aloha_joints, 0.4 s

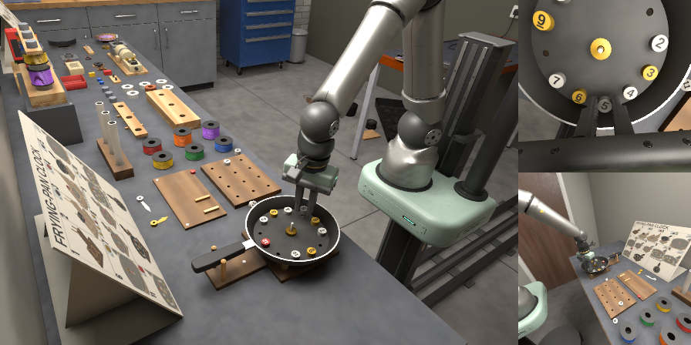R joints 17 16 23 121 -10 44 -18, 452 22 61, 0 -1 -100, 50 -87 1, 18. Torso joints 451. Camera 915 482 600, -48 -67 -57, -84 54 6
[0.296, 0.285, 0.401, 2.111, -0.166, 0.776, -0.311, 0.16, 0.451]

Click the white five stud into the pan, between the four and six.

[0.304, 0.295, 0.399, 2.125, -0.160, 0.747, -0.323, 0.00, 0.451]
